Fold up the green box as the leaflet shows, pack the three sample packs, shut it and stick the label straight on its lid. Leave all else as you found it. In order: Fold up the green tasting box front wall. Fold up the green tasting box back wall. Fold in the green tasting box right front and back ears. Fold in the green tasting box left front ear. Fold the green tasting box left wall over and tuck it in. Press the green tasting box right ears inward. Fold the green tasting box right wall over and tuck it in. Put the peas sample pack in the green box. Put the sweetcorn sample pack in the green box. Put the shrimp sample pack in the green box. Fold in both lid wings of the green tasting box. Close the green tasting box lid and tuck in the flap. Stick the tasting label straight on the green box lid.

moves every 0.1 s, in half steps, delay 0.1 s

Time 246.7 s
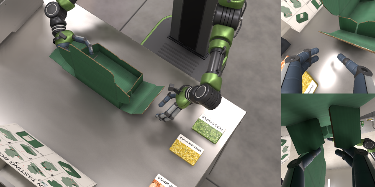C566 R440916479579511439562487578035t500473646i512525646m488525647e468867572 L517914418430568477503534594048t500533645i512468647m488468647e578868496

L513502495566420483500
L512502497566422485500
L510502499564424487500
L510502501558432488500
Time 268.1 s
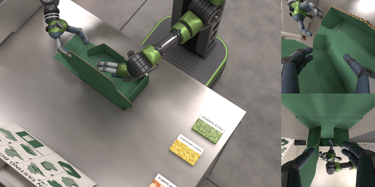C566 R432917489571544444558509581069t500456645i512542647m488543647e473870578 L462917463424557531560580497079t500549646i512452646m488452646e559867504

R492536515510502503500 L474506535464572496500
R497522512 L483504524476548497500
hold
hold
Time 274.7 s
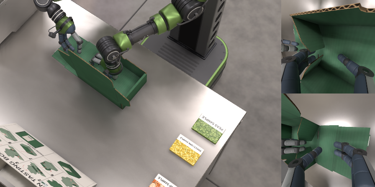C566 R427924490524582448416545532030t500476645i512523646m488523646e468868573 L456927470459585532567552447057t500534644i512460646m488460646e542859504

R491510509461438564500
R491508511461438562500
R490508513461436562500
R490506513461434560500
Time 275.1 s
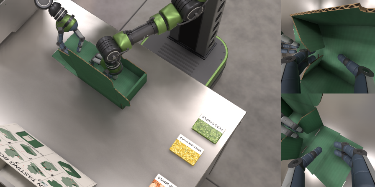C566 R425925492515575436401512492030t500476645i512523646m488523646e469868574 L456927470458585532567552447057t500534644i512460646m488460646e542859504

R490504515461432558500
R488500517462430556500
R486498521464428556500
R483496522466426555500
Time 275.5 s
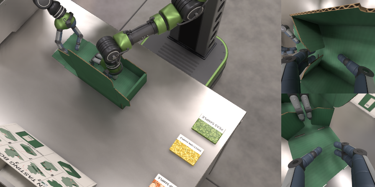C566 R423926494518564425414474456030t500476645i512523646m488523646e468868574 L456927470458585532567553447057t500533644i512460646m488460646e542859504

R483494524468426553500
R481492524468424551500
R481492526470422551500
R479492526470420551500
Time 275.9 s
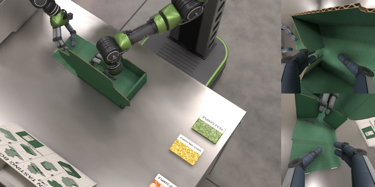C566 R420925498532556424451441436030t500476645i512523646m488523646e465866574 L456927470458585532567553447057t500533644i512460646m488460646e542859504

R479492524472420549500
R477494522473420547500
R478496520473420547500
R478496518475424543500
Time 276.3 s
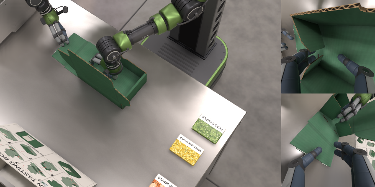C566 R416924502550556433502423437030t500476645i512523646m488523646e462865572 L456927470458585532567552447057t500533644i512460646m488460646e542859504

R480498518477430542500
R485502512484446532500
R491508507490468519500
R500514500
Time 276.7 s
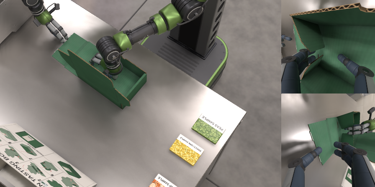C566 R412924505561560448543420457030t500476645i512523646m488523646e459863571 L456927470459585532567552447057t500533644i512460646m488460646e542859504

R504518498
R509518495500500502500
R511518493
R513514491
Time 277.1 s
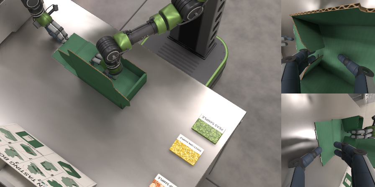C566 R412927505562562451548421462030t500476645i512523646m488523646e459863570 L456927470458585532567552447057t500533644i512460646m488460646e542859504

R515508490
R519504488
R524504485t500499501
R524504485
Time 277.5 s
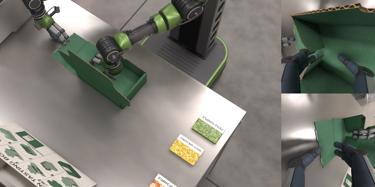C566 R413928504561563451549422461029t500476645i512523646m488523646e460863570 L456927470459585532567552447057t500534644i512460646m488460646e542859504

hold
R515502492
R515500492
R513498491
